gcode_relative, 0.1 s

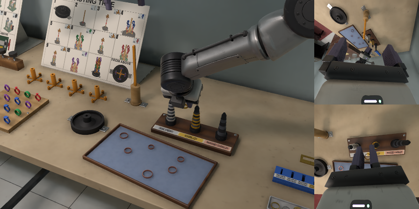R 105 -241 133, 59 -2 -81, -3 -100 0, 17. L 279 13 319, -20 -18 -96, 67 -74 0, 94. Base. Camera -669 -430 670, 77 27 -57, 34 -94 0

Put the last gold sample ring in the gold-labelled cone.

T1 G91 G1 X6.7 Y-8.4 Z0.1 A0.0 B0.0 C0.0 S14.4
